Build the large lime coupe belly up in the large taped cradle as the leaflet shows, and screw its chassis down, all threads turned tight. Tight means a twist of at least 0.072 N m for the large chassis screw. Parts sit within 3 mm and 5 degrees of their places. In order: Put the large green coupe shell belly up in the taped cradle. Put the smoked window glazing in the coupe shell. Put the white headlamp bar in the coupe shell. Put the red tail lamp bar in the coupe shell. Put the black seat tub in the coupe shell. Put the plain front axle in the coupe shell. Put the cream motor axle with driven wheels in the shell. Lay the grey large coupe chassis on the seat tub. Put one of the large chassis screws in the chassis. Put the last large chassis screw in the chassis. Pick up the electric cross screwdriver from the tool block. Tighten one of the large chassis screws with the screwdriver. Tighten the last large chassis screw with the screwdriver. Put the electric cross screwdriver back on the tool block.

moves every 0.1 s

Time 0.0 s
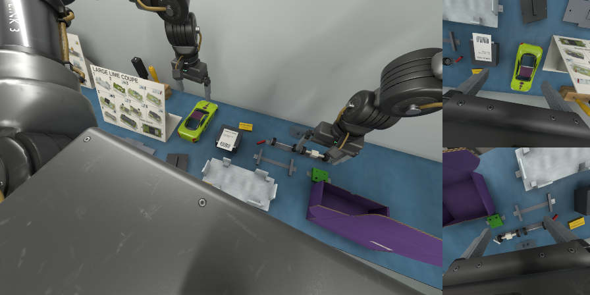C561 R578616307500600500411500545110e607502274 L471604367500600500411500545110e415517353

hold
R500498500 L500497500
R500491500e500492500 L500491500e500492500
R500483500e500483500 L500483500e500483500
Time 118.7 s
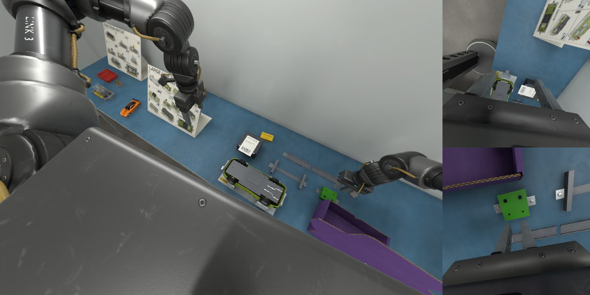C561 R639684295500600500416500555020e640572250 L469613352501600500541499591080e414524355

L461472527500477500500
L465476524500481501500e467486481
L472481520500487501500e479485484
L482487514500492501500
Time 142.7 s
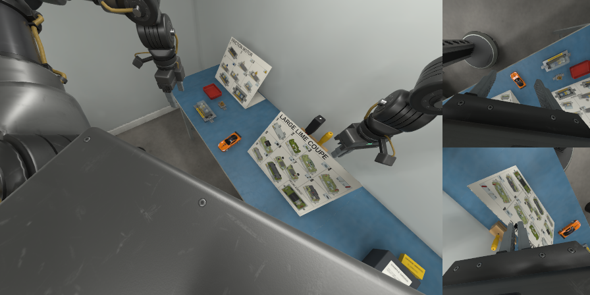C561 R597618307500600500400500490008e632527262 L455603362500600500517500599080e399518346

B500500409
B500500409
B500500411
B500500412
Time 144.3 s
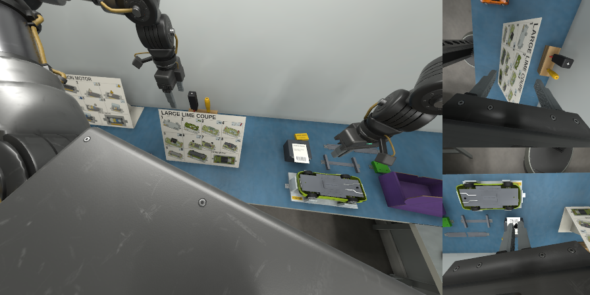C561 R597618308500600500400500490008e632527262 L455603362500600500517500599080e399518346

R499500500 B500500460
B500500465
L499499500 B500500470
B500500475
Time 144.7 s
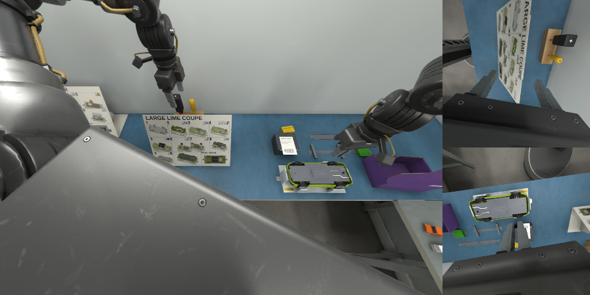C561 R597618308500600500400500490008e632527263 L455603362500600500517500599080e399518346

R499500501 B500500481
L499500499 B500500487
R499500501500499500500 L498501499 B500500493
hold
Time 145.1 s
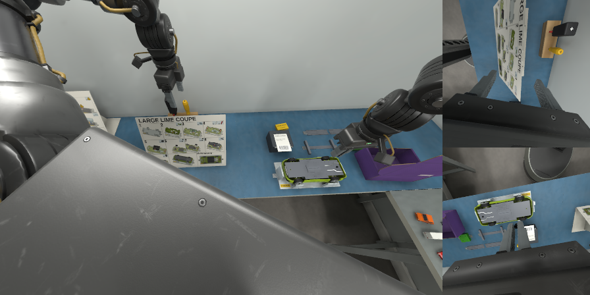C561 R597618308500600500401500490008e631527263 L455603362500600500517500599080e398518346

L499500500
hold
hold
hold
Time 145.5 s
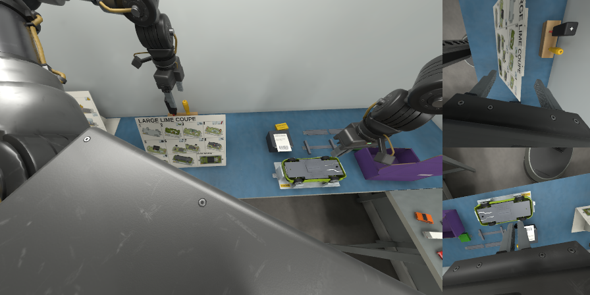C561 R597618308500600500401500489008e632527263 L455603362500600500517500599080e399518346

R499497500
R497497501e496492502
R493512503500501500500
R491531504500502500500
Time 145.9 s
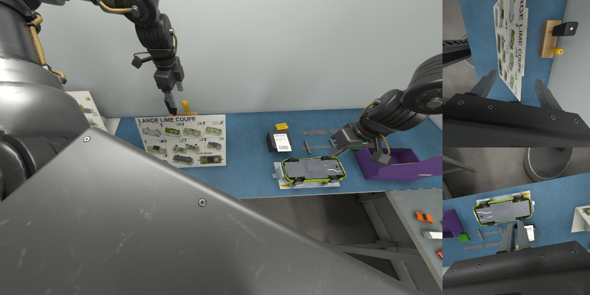C561 R595621309500600500400500490008e630526265 L455603362500600500517500599080e399518346

R490546505500503500500
R491550506500503500500
R491552505500503500500e493535516
R490552504501503500500e491535515
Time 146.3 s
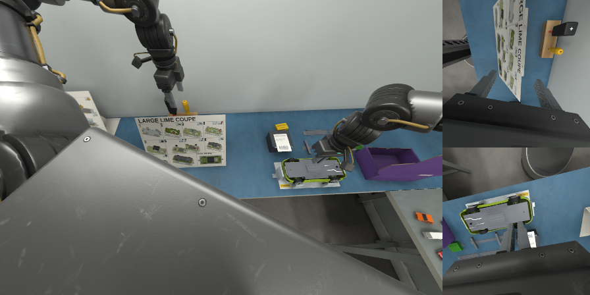C561 R591641311500600499400500494008e627540271 L455603362500600500517500599080e398518346

R489551504501503500500e489536515 Le501500500
R489551504501503500500
R491547505
R493543503500502499500
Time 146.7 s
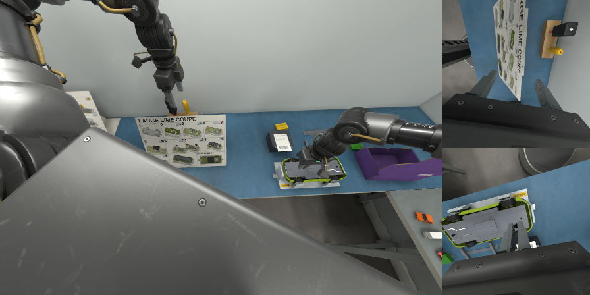C561 R587661313500600500400500498008e623555276 L455603362500600500517500599080e399518346

R496534502
R498525501
R499513500
hold
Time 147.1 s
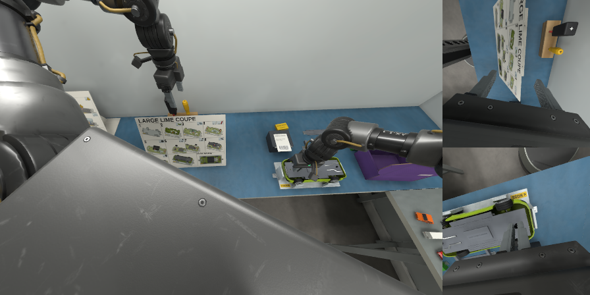C561 R586670313501600500400501499008e620564278 L455603362500600500517500599080e398518346

hold
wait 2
R501499500
hold
hold
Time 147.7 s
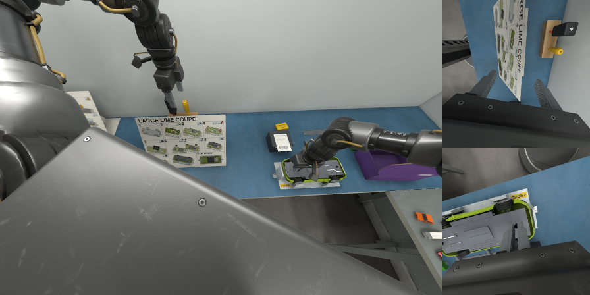C561 R586669313500600500400500499008e620563278 L455603362500600500517500599080e398518346

hold
R496505508
R493510514
R493512512e488508508
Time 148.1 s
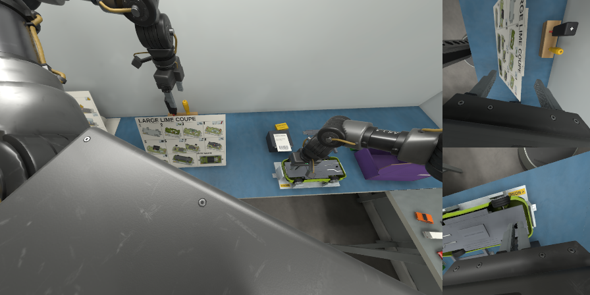C561 R585672317500600499400500499008e618565280 L455603362500600500517500599080e398518346

R497511506e494507503
R500510501501500500500e497506501
R501509499e498504501
R501506499
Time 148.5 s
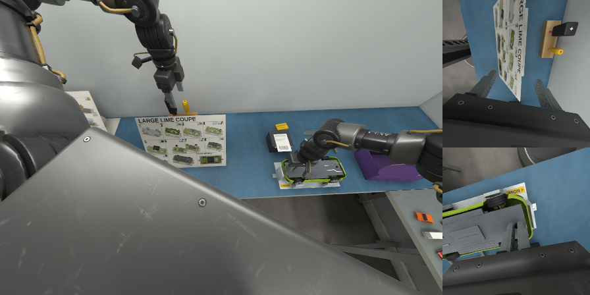C561 R585676317500600500400500499008e616567281 L455603362500600500517500599080e398517346

R500504500
hold
hold
hold
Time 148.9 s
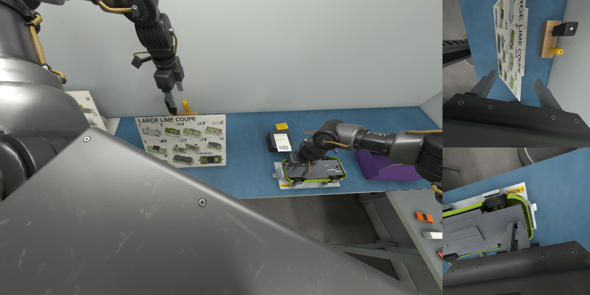C561 R585676317500600500400500499008e616568281 L455603362500600500517500599080e399517346

R500500499
hold
hold
R500501500
R500502500
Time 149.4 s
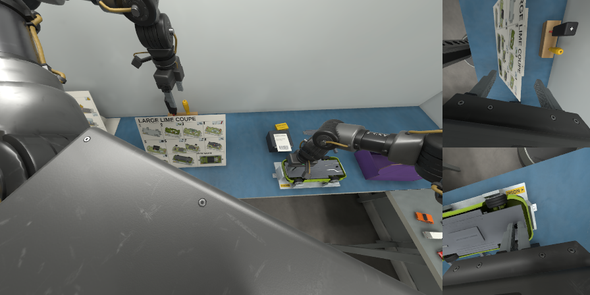C561 R584676317500600500400500499008e615568281 L455603362500600500517500599080e398518346

R500502500
hold
hold
hold
R500500500500500500512
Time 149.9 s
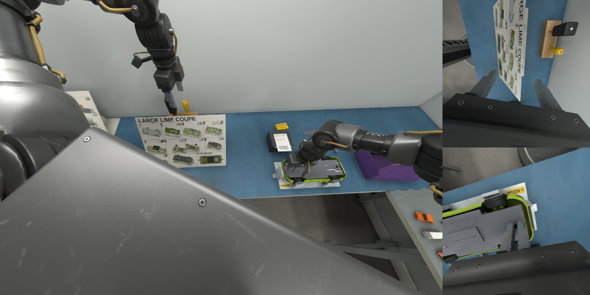C561 R584677317500600500400500499008e615569281 L455603362500600500517500599080e398517346

hold
hold
hold
R500498499
R500494499
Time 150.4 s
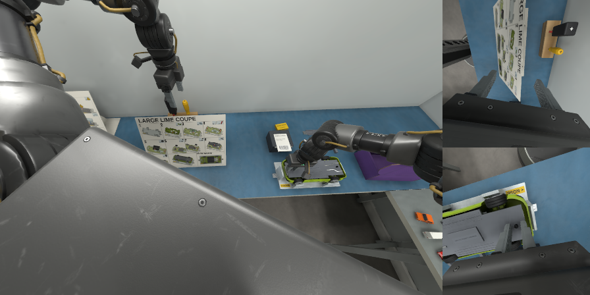C561 R584677317500600500400500499020e615568281 L455603362500600500517500599080e398517346

R500488500
R500484500
R500483500
R500486500
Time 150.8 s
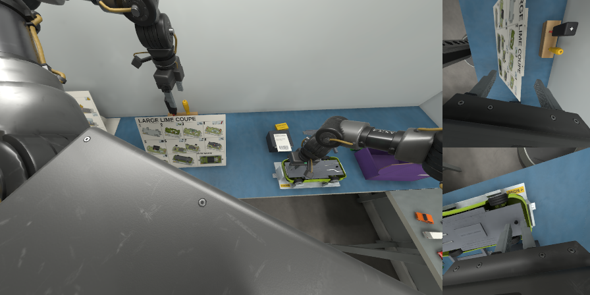C561 R585671317500600500400500499020e617565281 L455603362500600500517500599080e398518346

R500491500
hold
hold
hold
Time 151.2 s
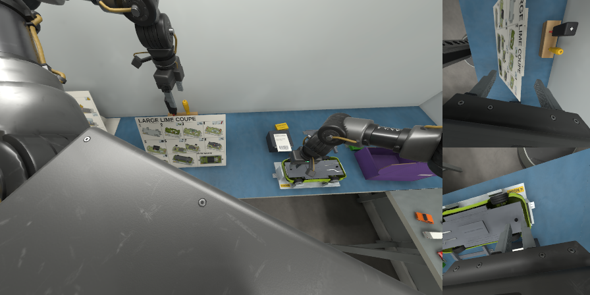C561 R585669317500600500400500499020e617563281 L455603362500600500517500599080e398517346

R505491494500492500500 L495504507500495500486
R512481487500482500500 L489508516500488500500
R519470481500470500500e520467486 L483513525500479500500
R522465477500461500500 L480516531500472500500
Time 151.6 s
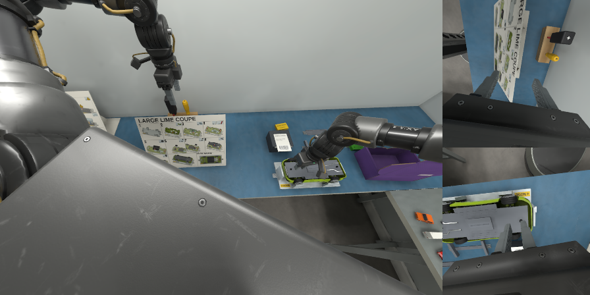C561 R589663313501600500403501476020e622556277 L451606367500600500501500600066e397520346

R523461476500454501500 L477519536500464500500
R523463476499451500500e526472471 L475521538501459500500
R522465478499450500500e522475472 L475520537501457500500
R521466479499450500500e518472473 L476519537501456500500
